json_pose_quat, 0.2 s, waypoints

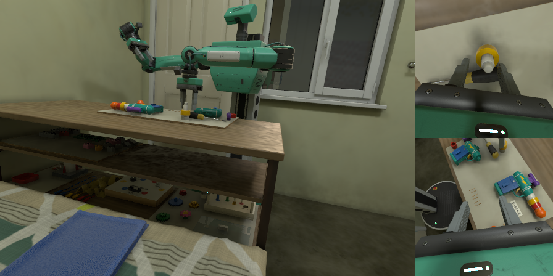R 542 -319 1035, 0 71 -70, 100 -2 -2, 54. L 648 46 825, -1 0 -100, -10 -99 0, 52. Camera 1447 623 921, -84 -49 -23, -52 85 8
{"right": {"position": [0.542, -0.319, 1.035], "rotation": [0.276, -0.661, -0.643, -0.270], "gripper": 0.054}, "left": {"position": [0.648, 0.046, 0.825], "rotation": [0.002, -0.999, 0.052, 0.003], "gripper": 0.052}}

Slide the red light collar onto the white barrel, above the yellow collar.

{"right": {"rotation": [0.276, -0.661, -0.644, -0.270]}, "left": {"position": [0.604, 0.063, 0.839], "rotation": [0.002, -0.999, 0.052, 0.004]}}
